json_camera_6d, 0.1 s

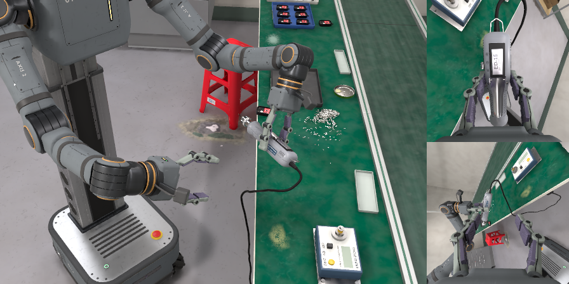R -15 77 1005, 74 5 67, -26 94 22, 74. L 153 6 1222, -25 96 16, -79 -10 -61, 47. Camera 1787, 1 -75 -66
{"right": {"position": [-0.015, 0.077, 1.005], "rotation": [0.616, 0.337, -0.712, -0.263, 0.940, 0.217], "gripper": 0.074}, "left": {"position": [0.153, 0.006, 1.222], "rotation": [0.562, 0.276, -0.780, -0.789, -0.103, -0.605], "gripper": 0.047}}

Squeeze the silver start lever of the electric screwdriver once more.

{"right": {"position": [-0.016, 0.077, 1.005], "rotation": [0.615, 0.336, -0.713, -0.263, 0.940, 0.217], "gripper": 0.074}, "left": {"position": [0.167, -0.031, 1.282], "rotation": [0.382, 0.326, -0.865, -0.864, -0.206, -0.459], "gripper": 0.030}}
